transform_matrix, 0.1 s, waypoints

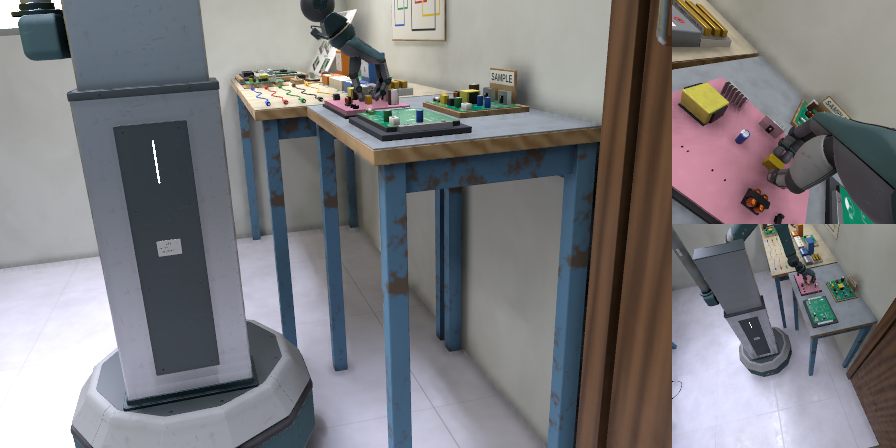R 58 -491 840, 0 1 -100, -3 -100 -1, 19, tips 15 30 125, 24 64 126, 6 63 125. Base. Camera -1319 -77 993, 93 -21 -31, -24 -97 -6
matrix: 0.999 -0.034 0.000 0.058 -0.034 -0.999 0.005 -0.491 -0.001 -0.005 -1.000 0.840; gripper: 0.019; thumb: 0.015 0.030 0.125; index: 0.024 0.064 0.126; middle: 0.006 0.063 0.125
base: 0.000 0.000 0.000

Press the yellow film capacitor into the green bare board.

matrix: 0.999 -0.033 0.001 0.058 -0.033 -0.999 0.004 -0.492 0.001 -0.004 -1.000 0.838; middle: 0.006 0.064 0.125
